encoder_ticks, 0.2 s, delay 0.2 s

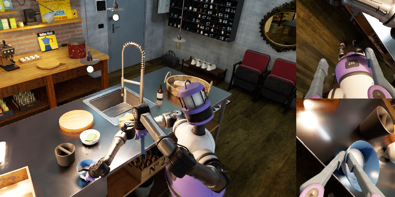R joints 83 4 -94 58 42 -95 -102, 678 -128 52, 48 -54 -69, -47 -82 32, 2. L joints 132 11 -93 86 -49 98 -102, 378 -2 341, 0 0 -100, 0 -100 0, 100. Torso joints 259. Camera 650 917 1190, -27 -82 -51, -96 28 5
2998,2093,982,2711,2523,971,889,2,3552,2172,993,3032,1492,3158,883,100,259

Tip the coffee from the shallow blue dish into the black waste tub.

2985,2088,975,2702,2515,977,891,0,3552,2172,994,3032,1492,3157,883,100,259
